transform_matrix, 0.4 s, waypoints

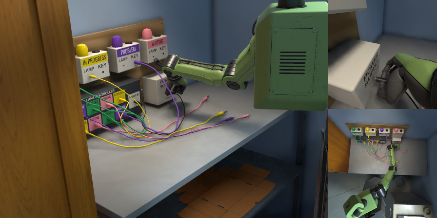R 510 -638 872, 43 -18 -89, -50 -87 -7, 0, tips 18 35 106, 20 56 108, 6 44 65, -10 42 58. Base. Camera 98 1000 1455, 25 -90 -36, -97 -24 -6
matrix: 0.756 -0.495 0.428 0.510 -0.467 -0.866 -0.177 -0.638 0.458 -0.066 -0.887 0.872; gripper: 0.000; thumb: 0.018 0.035 0.106; index: 0.020 0.056 0.108; middle: 0.006 0.044 0.065; ring: -0.010 0.042 0.058
base: 0.000 0.000 0.000

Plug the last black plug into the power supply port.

matrix: 0.755 -0.495 0.431 0.514 -0.471 -0.866 -0.169 -0.640 0.457 -0.075 -0.886 0.872; thumb: 0.020 0.052 0.096; index: 0.022 0.039 0.096; middle: 0.006 0.045 0.063; ring: -0.010 0.043 0.056
